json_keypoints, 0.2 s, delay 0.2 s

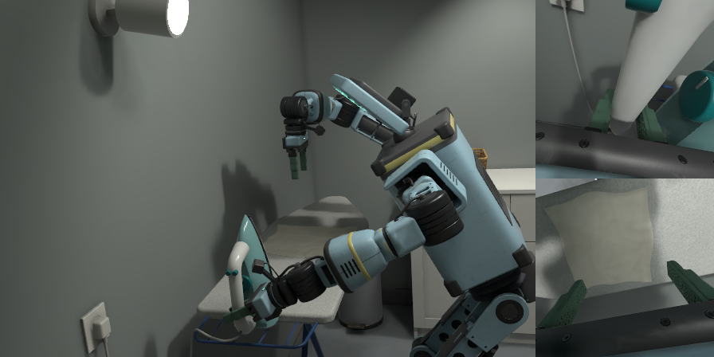R 458 15 1141, 0 0 -100, 0 100 0, 110. L 488 632 942, 90 -2 -43, -2 -100 0, 29. Camera -11 1803 1552, 30 -93 -22, -95 -29 -9
{"right": {"points": [458.0, 15.4, 1261.0, 458.0, -49.7, 1141.0, 458.0, 80.3, 1140.9]}, "left": {"points": [379.8, 634.4, 993.9, 487.4, 607.7, 942.0, 488.5, 656.8, 942.2]}}

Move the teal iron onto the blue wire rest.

{"right": {"points": [457.1, 14.4, 1261.2, 457.2, -50.6, 1141.2, 457.3, 79.4, 1141.2]}, "left": {"points": [375.7, 634.7, 997.1, 483.6, 621.1, 945.5, 484.0, 641.0, 944.9]}}
